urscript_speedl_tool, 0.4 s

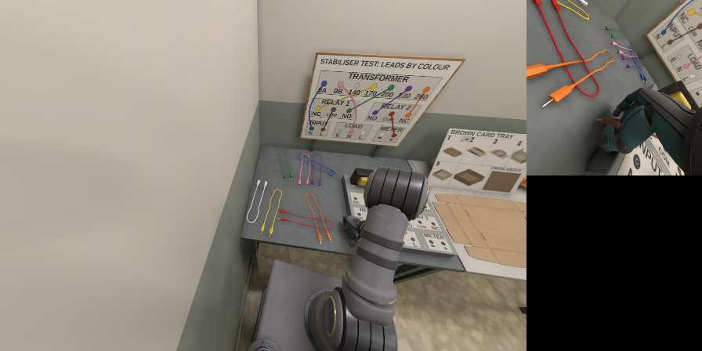R 367 744 313, 5 100 0, -11 0 99, 11, tips 14 22 91, 15 55 92, 5 36 62. Base. Camera 765, 0 77 64, 100 0 0

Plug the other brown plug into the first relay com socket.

speedl(in_tool([0.000, 0.000, 0.000, 0.00, 0.00, 0.00]), a=5)
rq_move(247)
set_thumb([0.000, 0.005, 0.000])
set_index([0.001, -0.013, 0.001])
set_middle([0.000, 0.000, 0.000])
set_base([0.000, 0.000, 0.000])
